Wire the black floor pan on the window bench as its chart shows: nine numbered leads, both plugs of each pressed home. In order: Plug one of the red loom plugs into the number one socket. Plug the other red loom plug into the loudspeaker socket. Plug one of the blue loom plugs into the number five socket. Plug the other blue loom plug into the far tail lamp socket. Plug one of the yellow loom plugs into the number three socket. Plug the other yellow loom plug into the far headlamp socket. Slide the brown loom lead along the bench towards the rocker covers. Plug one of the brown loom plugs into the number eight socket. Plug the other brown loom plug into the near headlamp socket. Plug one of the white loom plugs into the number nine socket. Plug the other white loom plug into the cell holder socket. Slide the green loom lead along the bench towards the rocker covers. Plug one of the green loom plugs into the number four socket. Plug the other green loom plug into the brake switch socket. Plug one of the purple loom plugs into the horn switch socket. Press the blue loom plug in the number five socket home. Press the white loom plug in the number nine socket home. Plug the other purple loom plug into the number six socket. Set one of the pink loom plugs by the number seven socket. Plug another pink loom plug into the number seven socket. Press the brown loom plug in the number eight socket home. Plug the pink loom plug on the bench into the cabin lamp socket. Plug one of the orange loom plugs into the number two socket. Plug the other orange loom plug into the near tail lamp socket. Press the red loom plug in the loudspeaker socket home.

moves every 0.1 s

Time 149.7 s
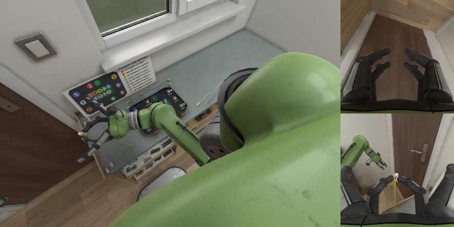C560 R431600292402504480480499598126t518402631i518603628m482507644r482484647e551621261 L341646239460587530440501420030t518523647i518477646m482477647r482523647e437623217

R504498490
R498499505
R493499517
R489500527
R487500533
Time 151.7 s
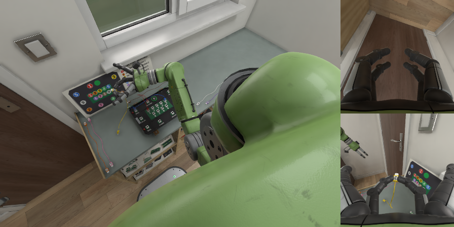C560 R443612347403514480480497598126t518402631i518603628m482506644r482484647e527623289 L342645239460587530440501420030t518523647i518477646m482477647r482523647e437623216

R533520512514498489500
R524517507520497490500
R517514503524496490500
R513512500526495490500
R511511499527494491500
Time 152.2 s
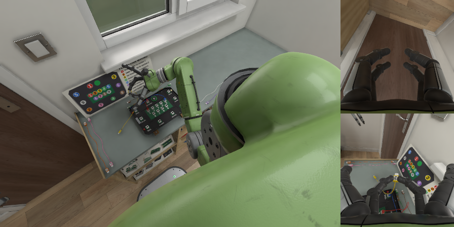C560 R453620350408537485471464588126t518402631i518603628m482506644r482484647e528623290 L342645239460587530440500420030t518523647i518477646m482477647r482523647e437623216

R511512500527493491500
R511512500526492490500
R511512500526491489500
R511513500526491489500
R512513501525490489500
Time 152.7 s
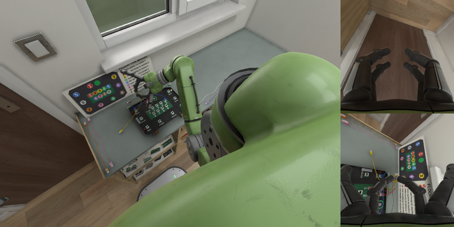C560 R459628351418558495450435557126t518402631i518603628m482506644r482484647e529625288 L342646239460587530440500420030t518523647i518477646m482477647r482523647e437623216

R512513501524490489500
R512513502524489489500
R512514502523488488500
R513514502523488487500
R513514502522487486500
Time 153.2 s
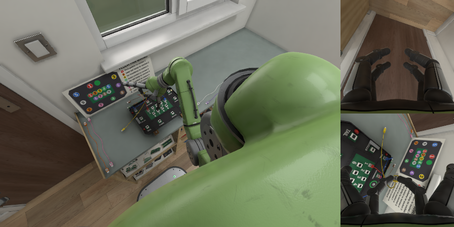C560 R465636353432573507428432515126t518402631i518603628m482506644r482484647e529628285 L342646239460587530440500420030t518523647i518477646m482477647r482523647e437623216

R513514503521487486500
R513512503520488487500
R509508502513492491500
hold
hold
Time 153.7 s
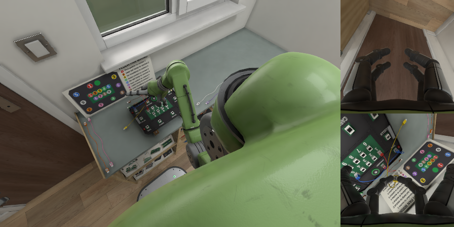C560 R470640354442580516418443489126t518402631i518603628m482506644r482484647e529630283 L342646239460587530440500420030t518523647i518477646m482477647r482523647e437623216

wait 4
R500500499
hold
hold
R501499499
hold
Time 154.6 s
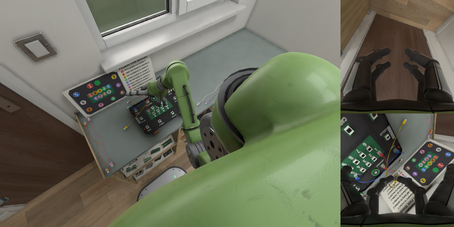C560 R469641354443580515418443490126t518402631i518603628m482506644r482484647e529630283 L342646239460587530440500420030t518523647i518477646m482477647r482523647e437623216

R504502500504497497500
R509508502512491491500
R513512504517487486500
R515513505518485483500
R515513505517485482500
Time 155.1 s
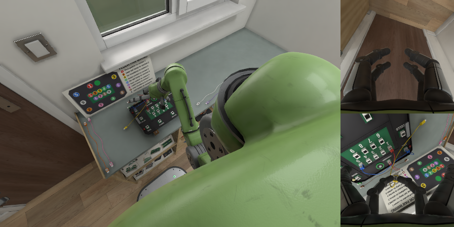C560 R474645356454585524414463466126t518402631i518603628m482506644r482484647e529633281 L342646239460587530440500420030t518523647i518477646m482477647r482523647e437623216

R514513505517485482500
R513513504515486484500
R512512503512489486500
R509509502508492489500
R506506502505495493500
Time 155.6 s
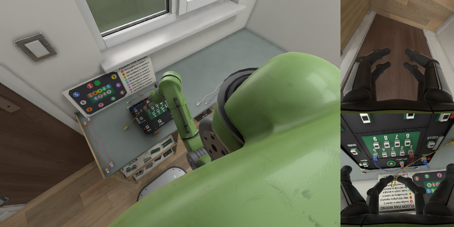C560 R481652359470588536419496442126t518402631i518603628m482506644r482484647e530636278 L342646239460587530440500420030t518523647i518477646m482477647r482523647e437623216

R503504501503497497500
hold
hold
hold
hold
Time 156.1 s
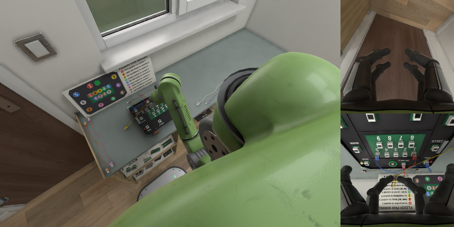C560 R481653359472588538420500440126t518402631i518603628m482506644r482484647e531637277 L342646239460587530440500420030t518523647i518477646m482477647r482523647e437623216

hold
R501500499500501500500
R501503499500502499500
R500506499500503498500
R500512499500505496500
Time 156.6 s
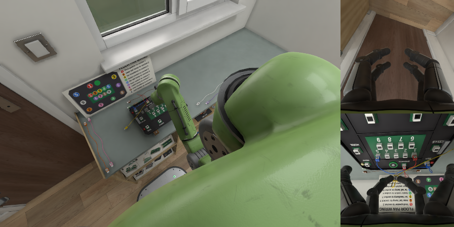C560 R481654359474589538419501442126t518402631i518603628m482506644r482484647e531637277 L341646239460587530440500420030t518523647i518477646m482477647r482523647e437623216

R500517499500506495500
R500521499500504496500
R500523499500502498500
R501521500
R501518500
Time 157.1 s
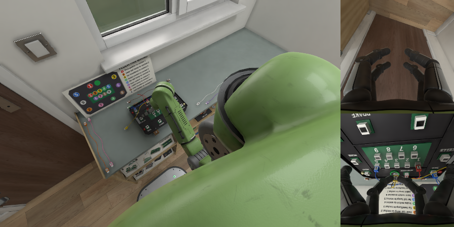C560 R481665359481590539415506447126t518402631i518603628m482506644r482484647e532639275 L342646239460587530440500420030t518523647i518477646m482477647r482523647e437623216

R501513499
R501508499
hold
hold
hold
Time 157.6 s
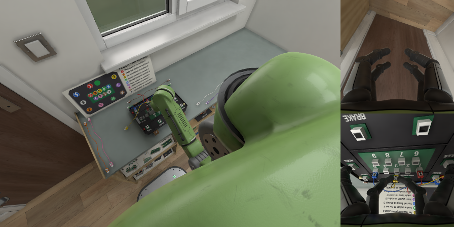C560 R481669359481590539415506447126t518402631i518603628m482506644r482484647e533639274 L342646239460587530440500420030t518523647i518477646m482477647r482523647e437623216

hold
hold
hold
hold
hold
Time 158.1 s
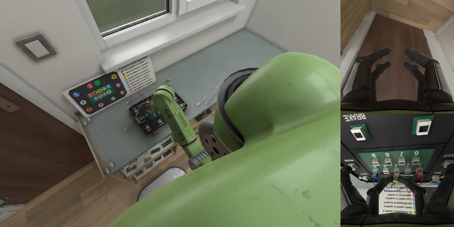C560 R481669359481590539415506447126t518402631i518603628m482506644r482484647e533639274 L342646239460587530440500420030t518523647i518477646m482477647r482523647e437623216

hold
R500501499501501500500
R500502500
R500503500
R501503500
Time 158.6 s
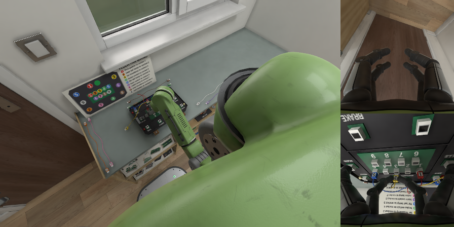C560 R481669359482590540415506448126t518402631i518603628m482506643r482484647e533639274 L342646239460587530440500420030t518523647i518477646m482477647r482523647e437623216

R501504499
R501504499
R501503500
hold
hold
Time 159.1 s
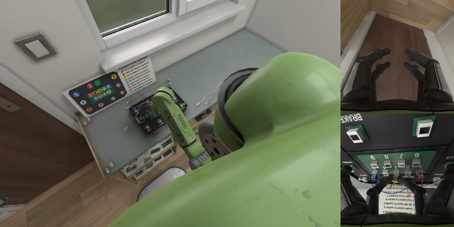C560 R481670359482589541415506448126t518402631i518603628m482505643r482483647e533639274 L341646239460587530440501420030t518523647i518477646m482477647r482523647e437623216

hold
Rm500509504r500494500
Rm500514505r500491500
Rm500517505r500490499
Rm500508503r500494500
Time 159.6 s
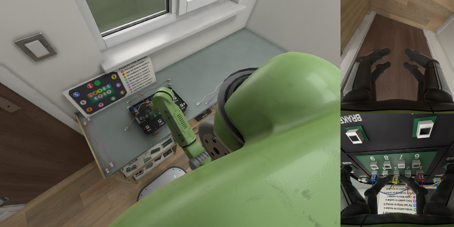C560 R481671359482590540415506448126t518402631i518604628m482518647r482475647e533640273 L342646239460587530440500420030t518523647i518477646m482477647r482523647e437623216

Rm500497499r500501500
Rm500489497r500505500
Rm500488497r500505500
hold
hold
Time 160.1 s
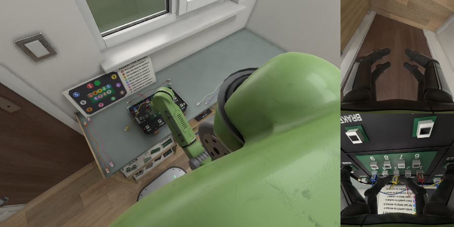C560 R481671359482590540415506448126t518402631i518604628m482508645r482479647e533640273 L342646239460587530440500420030t518523647i518477646m482477647r482523647e437623216

hold
R501497499r500501500
R500494500
R500492501
R501491502499498501500
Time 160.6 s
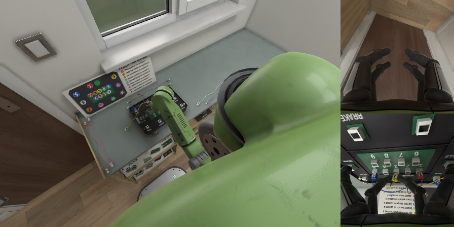C560 R481669359482590540415506448126t518402631i518604628m482507645r482479647e533639274 L342646239460587530440500420030t518523647i518477646m482477647r482523647e437623216

R502491503498495503500
R502493503497492505500
R502497502498494504500
hold
Rr500499500
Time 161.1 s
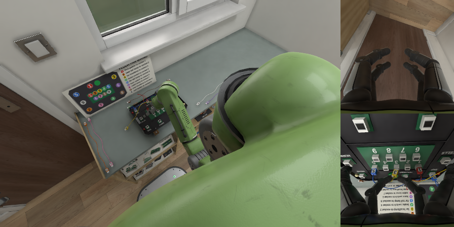C560 R481667360474590535420500440126t518402631i518604628m482506645r482480647e532639275 L341646239460587530440500420030t518523647i518477646m482477647r482523647e437623216

hold
Rm500494497r500509499
Rm500495498r500513497
Rm500497498r500513497
Rm500499500r500512497
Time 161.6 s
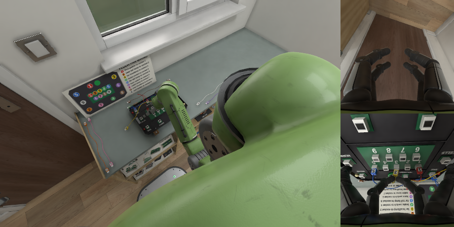C560 R481667360474590536420500441126t518402631i518604628m482504643r482487646e532639275 L342646239460587530440500420030t518523647i518477646m482477647r482523647e437623216

Rr500513496
Rm500496499r500513496
Rm500492497
Rm500488495
Rm500485492
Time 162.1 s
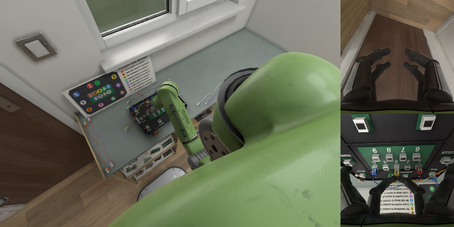C560 R481667360474590536419500441126t518402631i518604628m482506645r482491646e532639275 L341646239460587530440500420030t518523647i518477646m482477647r482523647e437623216

Rm500484491
hold
hold
R501501499
R501502498
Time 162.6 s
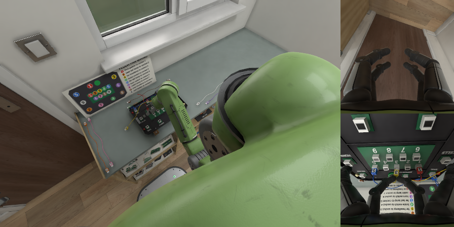C560 R481667360474590536419500441126t518402631i518604628m482505644r482489647e532639275 L341646239460587530440500420030t518523647i518477646m482477647r482523647e437623216

R501504498
R501506499
R501509499m500497498
R500511499m500496498
R500512498499500499500m500495498
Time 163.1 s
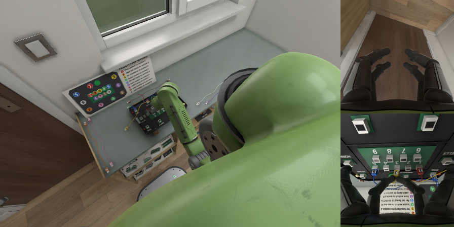C560 R481667361473589537419501441126t518402631i518604628m482504643r482488646e532639275 L341646239460587530440501420030t518523647i518477646m482477647r482523647e436623217

R500512498m500493498
Rm500492497
R498509498m500491497
hold
hold
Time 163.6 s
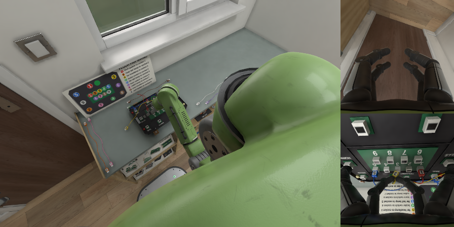C560 R481669361474589538419501442126t518402631i518604628m482502643r482486647e532639274 L341645239460587530440501420030t518523647i518477646m482477647r482523647e436623217

hold
R500507498
R500505499
R500502499
R500500499
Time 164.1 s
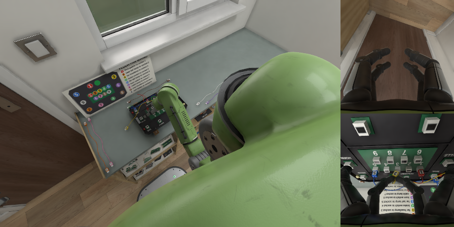C560 R481668361474589537419501441126t518402631i518604628m482502644r482486647e532639274 L341645239460587530440500420030t518523647i518477646m482477647r482523647e437623216

R499499499
R499499498
R498499498m500500498
R498500498
Rm500500497
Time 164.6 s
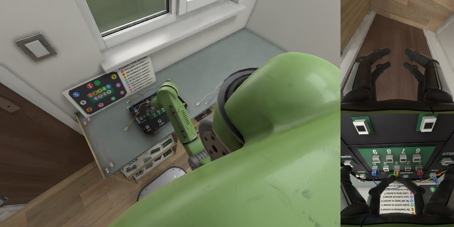C560 R481667360475590537419501441126t518402631i518604628m482505643r482489647e532639275 L341645239460587530440500420030t518523647i518477646m482477647r482523647e437623216

Rm500497497
Rm500494497
Rm500490497
hold
hold
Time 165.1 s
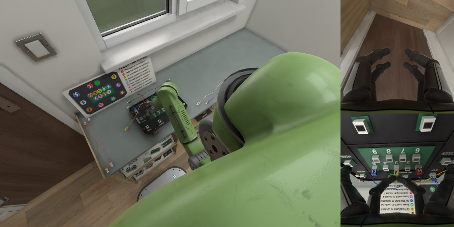C560 R481667360474589537419501441126t518402631i518604628m482505644r482489647e532639275 L341645239460587530440500420030t518523647i518477646m482477647r482523647e437623216

Rm500495499
R499503499m500493498
Rm500491498
R499504498m500489496
Rm500487495
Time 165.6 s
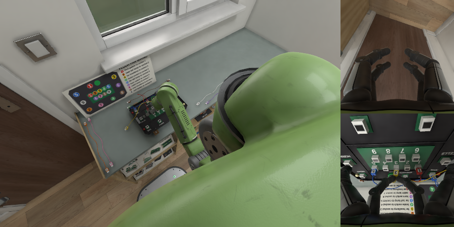C560 R480667360474589537419501441126t518402631i518604628m482503645r482488647e532639275 L341645239460587530440500420030t518523647i518477646m482477647r482523647e437623216

Rm500487493
hold
hold
hold
R501503499
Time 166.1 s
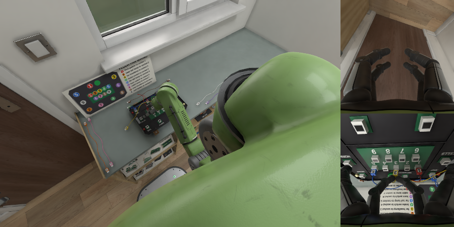C560 R480667360474589537419501441126t518402631i518604628m482503644r482488647e532639275 L341645239460587530440500420030t518523647i518477646m482477647r482523647e437623216

R501502500
R501501500
R502500500
R503500501
Rm500499498
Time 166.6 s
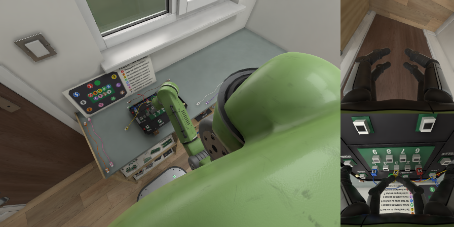C560 R481667360474590536419501441126t518402631i518604628m482503644r482488647e532639275 L342646239460587530440501420030t518523647i518477646m482477647r482523647e437623216

Rm500499497
hold
Rm500495495
Rm500491494
Rm500486494
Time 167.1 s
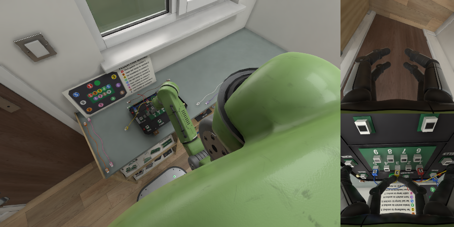C560 R481667360474590536419501441126t518402631i518604628m482507643r482491646e532639275 L341645239460587530440500420030t518523647i518477646m482477647r482523647e437623216

hold
Rm500503501r500502500
Rm500506502r500504500
Rm500509503r500506500
Rm500504501r500507499
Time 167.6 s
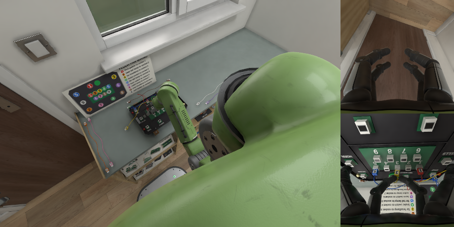C560 R481667360474590536419501441126t518402631i518604628m482512645r482491647e532639275 L341645239460587530440500420030t518523647i518477646m482477647r482523647e437623216

Rm500499500r500507499
Rm500497499r500507498
Rm500497499r500506497
Rr500504496
Rr500501497
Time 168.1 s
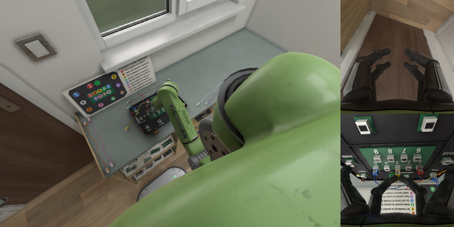C560 R481667360474590536419501441126t518402631i518604628m482510645r482494646e532639275 L341645239460587530440500420030t518523647i518477646m482477647r482523647e437623216

Rr500499497
Rm500498499r500498499
Rm500499500r500497501
Rr500498503
Rr500502502
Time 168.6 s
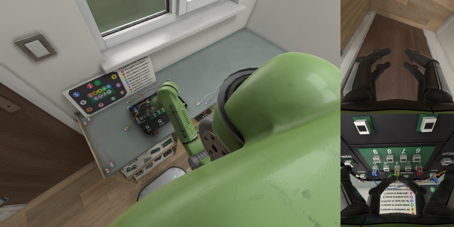C560 R481667360474590536419501441126t518402631i518604628m482509644r482490646e532639275 L341645239460587530440500420030t518523647i518477646m482477647r482523647e437623216

Rr500506501
R501502499r500507500
R501503499r500507500
R501505499r500504500
R501505500r500502499
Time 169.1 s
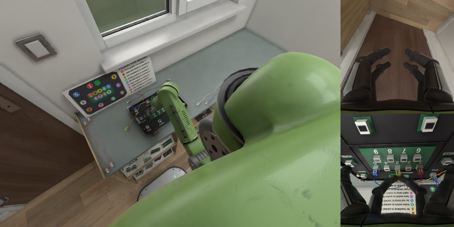C560 R481667361474589537419501441126t518402631i518604628m482511645r482495647e532639275 L341646239460587530440500420030t518523647i518477646m482477647r482523647e437623216

Rr500499499
R500505499r500496498
R500504499m500496498r500493499
Rm500498499r500493499
Rr500494501
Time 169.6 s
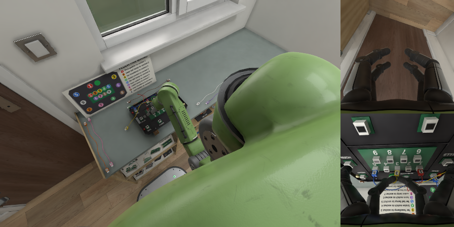C560 R481668360474590536419501441126t518402631i518604628m482508643r482489645e532639275 L342646239460587530440500420030t518523647i518477646m482477647r482523647e437623216

Rm500501501r500497503
Rr500506501
Rr500508501
Rr500508501
Rr500508500
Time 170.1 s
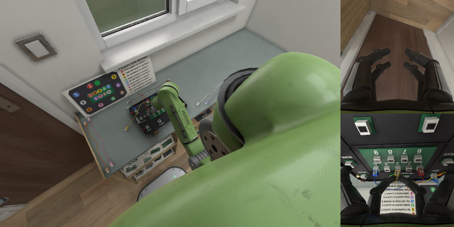C560 R481667361474589537419501441126t518402631i518604628m482509644r482490648e532639275 L341645239460587530440500420030t518523647i518477646m482477647r482523647e436623216

Rr500510499
R500504499r500511497
R500506498r500510495
R500508498r500506496
R499510498m500498499r500501497
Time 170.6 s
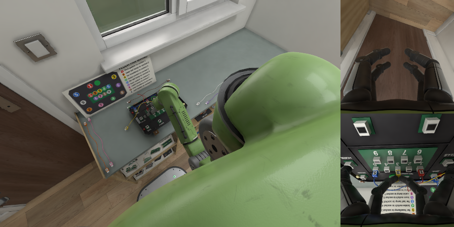C560 R482668361474589537419501441126t518402631i518604628m482511645r482495646e532639274 L341646239460587530440500420030t518523647i518477646m482477647r482523647e437623216

R500510499m500496498r500498498
R500510498m500495497r500496499
R501510499m500495497r500496500
R501510499m500495499r500497503
Rm500496501r500504502
